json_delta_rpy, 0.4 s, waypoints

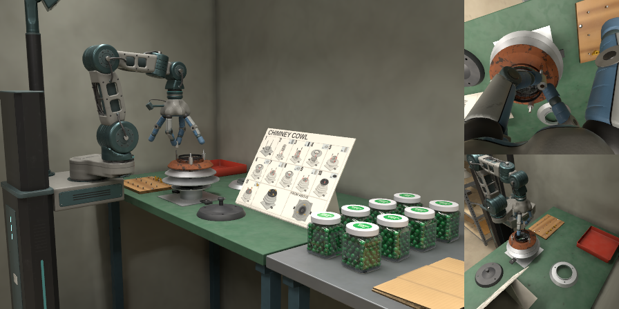R 343 -153 216, 0 0 -100, 88 47 0, 9, tips 0 -13 158, 109 0 150, 0 15 157, -109 0 150. Base. Camera -610 -1707 437, 61 78 -15, 78 -62 -1

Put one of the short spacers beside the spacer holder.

{"arm": {"position": {"x": 2.2, "y": 20.5, "z": 14.6}, "rotation": {"roll": 0.0, "pitch": 0.0, "yaw": 5.7}, "grip": 0.00, "thumb": {"thumb_x": 0.0, "thumb_y": 8.9, "thumb_z": -4.4}, "index": {"index_x": -8.0, "index_y": 0.0, "index_z": 4.9}, "middle": {"middle_x": 0.0, "middle_y": -12.2, "middle_z": -6.3}, "ring": {"ring_x": 7.5, "ring_y": 0.0, "ring_z": 4.3}}, "base": {"forward": 0.1, "left": 0.0, "turn_left": 0.0}}
